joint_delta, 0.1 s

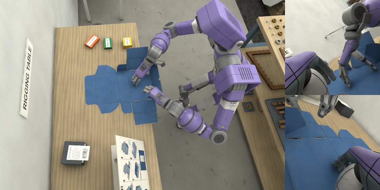R joints 68 30 -52 111 39 -76 23, 498 -29 878, 1 0 -100, 80 59 0, 93, tips 15 -8 124, 21 101 126, 4 100 126, -13 102 122. L joints 35 43 -11 125 70 -49 -19, 469 108 957, 33 -41 -85, -54 66 -53, 40, tips 15 -19 124, 21 -74 125, 4 -74 125, -12 -75 122. Torso joints 424. Base. Camera 647 597 2108, -10 -38 -92, -99 12 6

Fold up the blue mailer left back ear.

R506489491472514489491503t500501500i500499500m500513499r500499500 L504499499495502499498499i500500500m500500500r500500500 B500500500
